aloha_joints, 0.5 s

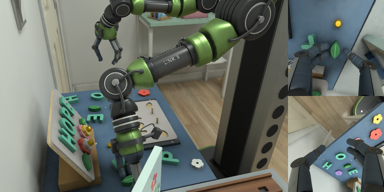R joints 4 -10 107 -28 -67 -133, 447 -291 883, 0 0 -100, -69 72 0, 50, tips 0 -34 145, 12 33 147, -12 33 147. L joints -5 20 53 -40 -80 -75, 560 251 780, 0 0 -100, -1 100 0, 33, tips 0 26 146, 12 -24 147, -12 -24 147. Torso joints 738. Base. Camera 709 667 1268, -35 -79 -50, -91 41 0
[-0.082, 0.351, 0.921, -0.704, -1.398, -1.305, 0.26, 0.000, 0.026, 0.146, 0.012, -0.024, 0.147, -0.012, -0.024, 0.147, 0.061, -0.177, 1.863, -0.492, -1.174, -2.322, 0.40, 0.000, -0.034, 0.145, 0.012, 0.033, 0.147, -0.012, 0.033, 0.147, 0.738, 0.000, 0.000, 0.000]

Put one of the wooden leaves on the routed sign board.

[-0.082, 0.351, 0.919, -0.705, -1.396, -1.304, 0.17, 0.000, 0.020, 0.146, 0.012, -0.019, 0.147, -0.012, -0.019, 0.147, 0.061, -0.178, 1.863, -0.492, -1.174, -2.322, 0.40, 0.000, -0.034, 0.145, 0.012, 0.034, 0.147, -0.012, 0.034, 0.147, 0.738, 0.000, 0.000, 0.000]
